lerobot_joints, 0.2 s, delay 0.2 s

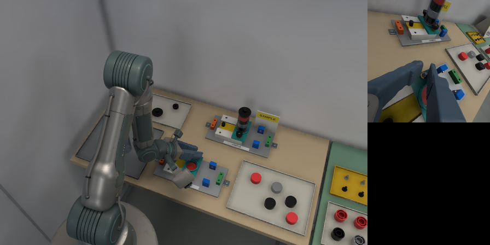R joints -15 43 140 -131 55 -8, 502 -34 65, 64 -47 -61, -49 -86 16, 15. Torso joints 249. Base. Camera -148 -421 1261, 50 35 -79, 55 -84 -2
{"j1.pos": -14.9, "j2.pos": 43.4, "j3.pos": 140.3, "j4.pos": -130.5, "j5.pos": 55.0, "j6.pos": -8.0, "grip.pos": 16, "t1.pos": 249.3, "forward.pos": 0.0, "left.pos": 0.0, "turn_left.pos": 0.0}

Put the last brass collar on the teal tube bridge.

{"j1.pos": -14.9, "j2.pos": 43.8, "j3.pos": 140.3, "j4.pos": -130.7, "j5.pos": 55.2, "j6.pos": -7.7, "grip.pos": 28, "t1.pos": 249.3, "forward.pos": 0.2, "left.pos": 0.1, "turn_left.pos": 0.0}
